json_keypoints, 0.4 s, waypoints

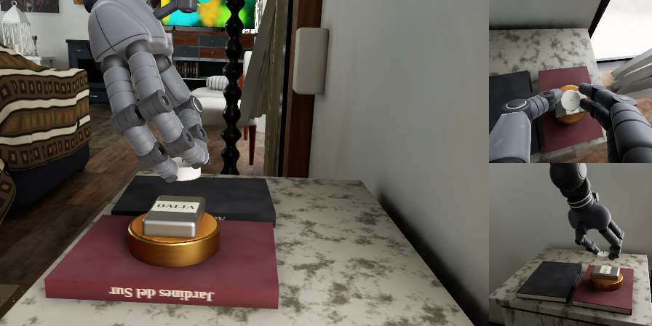R 368 -762 126, 19 -48 -85, -84 -52 11, 29, tips 0 -26 177, 15 23 178, -15 28 178. Camera 99 -1130 238, 67 69 -26, 73 -69 4
{"arm": {"points": [345.7, -704.4, 228.6, 388.8, -749.7, 123.4, 347.6, -775.3, 128.8], "thumb": [0.0, -26.0, 176.9], "index": [15.2, 23.1, 177.6], "middle": [-15.2, 27.6, 178.3]}}

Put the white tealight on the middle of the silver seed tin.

{"arm": {"points": [337.2, -705.9, 202.2, 373.9, -755.3, 97.8, 345.6, -772.8, 101.6], "thumb": [0.0, -22.6, 176.5], "index": [15.2, 23.0, 177.9], "middle": [-15.2, 21.2, 176.6]}}
